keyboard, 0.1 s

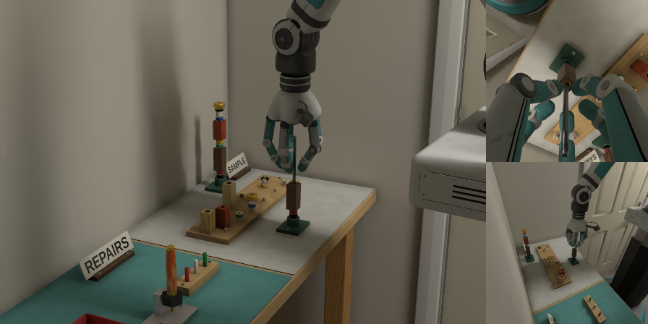R 99 538 1511, 0 100 1, -71 0 70, 27, tips 0 -21 147, 21 -7 147, 13 18 147, -13 18 147, -22 -7 146. Camera 683, 0 34 94, 100 0 0

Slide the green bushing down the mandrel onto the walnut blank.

> r20 x5 thumb 0 2 -1 index -2 1 -1 middle -2 -3 -2 ring 2 -3 -2 little 3 1 -2
